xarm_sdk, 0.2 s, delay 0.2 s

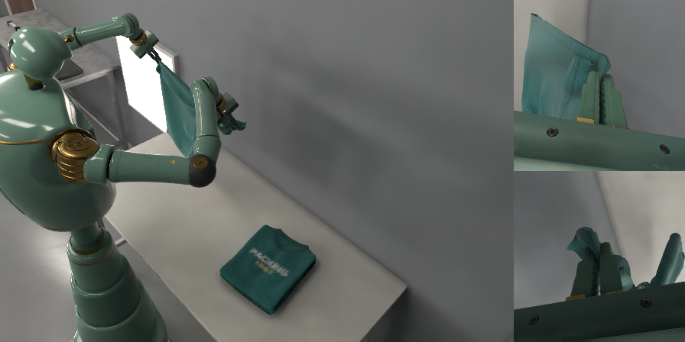R 548 -190 626, 53 -1 -85, -85 1 -53, 4. L 549 380 621, 53 0 -85, 85 0 53, 3. Base. Camera -126 -1143 1496, 47 56 -68, 80 -60 5
right.set_servo_cartesian([548.5, -190.3, 626.1, -148.0, -0.1, -90.5])
right.set_gripper_position(35)
left.set_servo_cartesian([548.6, 380.1, 620.7, 148.2, -0.1, 89.9])
left.set_gripper_position(25)
base.move(0.0, 0.0, 0.0)

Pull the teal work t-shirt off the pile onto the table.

right.set_servo_cartesian([549.0, -191.8, 625.9, -148.0, -0.1, -90.5])
right.set_gripper_position(14)
left.set_servo_cartesian([549.0, 379.4, 621.0, 148.2, -0.2, 90.0])
left.set_gripper_position(7)
base.move(-22.9, 43.4, 4.3)
